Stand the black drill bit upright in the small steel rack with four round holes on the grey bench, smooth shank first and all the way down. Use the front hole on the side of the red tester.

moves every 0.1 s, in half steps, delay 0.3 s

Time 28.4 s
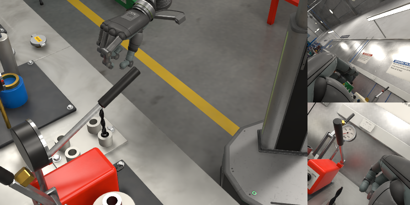C544 R471665457466583455449444435018t520531628i520581630m507551588r488548579l475547571e485603577 L709664372434497425432543559114t518513647i525376648m505376649r485375645l467377622e738682510

hold
hold
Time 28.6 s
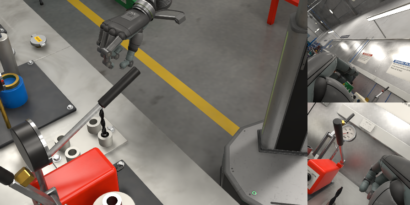C544 R471665457466583455449444435018t520531628i520581630m507551588r488548579l475547571e485603577 L709664373434497425432543559114t518513647i525376648m505376649r485375645l467377622e738682510

hold
hold
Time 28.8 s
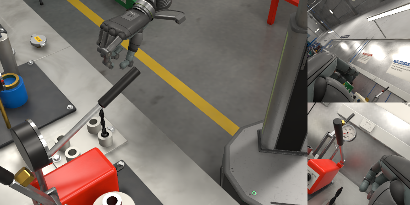C544 R471665457466583455449444435018t520531628i520581630m507551588r488548579l475547571e485603577 L709664372434497425432543559114t518513647i525376648m505376649r485375645l467377622e738682510

done
